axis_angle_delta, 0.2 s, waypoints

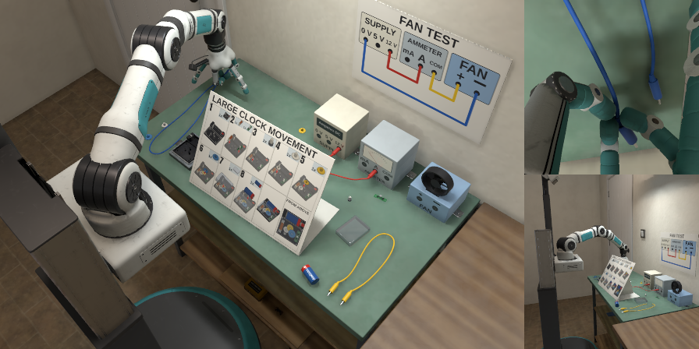R 677 382 853, 5 3 -100, 90 44 6, 7, tips 0 -8 130, 97 -32 141, 10 12 132, -8 8 131, -94 -30 143. Base. Camera -138 -749 2051, 40 48 -78, 71 -70 -6

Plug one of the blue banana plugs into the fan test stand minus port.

position: 0.2 0.0 0.7; rotation: 0.50 -0.87 0.00 2.2; gripper: 0.5; thumb: 0.0 0.0 0.0; index: 0.0 0.0 0.0; middle: -0.3 -0.1 -0.1; ring: 0.2 0.0 -0.1; little: 0.1 0.0 0.0
base: 0.0 0.0 0.0
